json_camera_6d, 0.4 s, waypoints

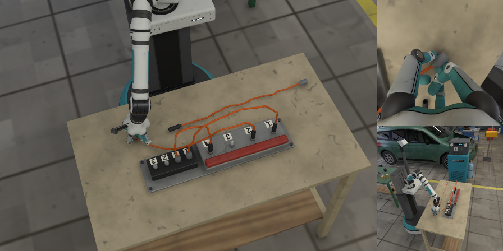R -224 40 2127, -17 46 87, 40 -78 49, 18, tips 0 -25 149, -20 6 93, 8 11 145, -8 11 144, -26 -8 108. Base. Camera 2618, -4 -54 -84
{"arm": {"position": [-0.224, 0.040, 2.127], "rotation": [-0.902, -0.430, 0.048, 0.396, -0.777, 0.489], "gripper": 0.018, "thumb": [0.000, -0.025, 0.149], "index": [-0.020, 0.006, 0.093], "middle": [0.008, 0.011, 0.145], "ring": [-0.008, 0.011, 0.144], "little": [-0.026, -0.008, 0.108]}, "base": [0.000, 0.000, 0.000]}

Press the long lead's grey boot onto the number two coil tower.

{"arm": {"position": [-0.223, 0.040, 2.127], "rotation": [-0.902, -0.430, 0.048, 0.396, -0.777, 0.489], "gripper": 0.000, "thumb": [0.000, -0.003, 0.142], "index": [-0.020, 0.007, 0.093], "middle": [-0.002, -0.003, 0.133], "ring": [0.003, -0.003, 0.132], "little": [-0.026, -0.008, 0.108]}, "base": [0.000, 0.000, 0.000]}
